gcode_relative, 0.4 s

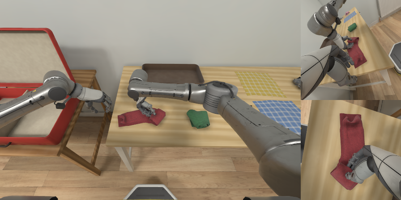R 539 -8 854, -32 -67 -67, 29 60 -74, 15, tips 16 35 134, 25 66 135, 6 66 135, -12 67 131. L 507 252 934, 0 1 -100, -27 96 1, 36, tips 14 -24 135, 25 -77 136, 6 -77 135, -12 -77 131. Base. Head 0 50. Camera 133 2 1468, 64 0 -77, 0 -100 0

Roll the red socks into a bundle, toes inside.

T1 G91 G1 X5.2 Y11.1 Z3.2 A2.2 B-0.9 C0.0 S14.9
T2 G91 G1 X0.0 Y0.0 Z0.0 A0.0 B0.0 C0.0 S36.2
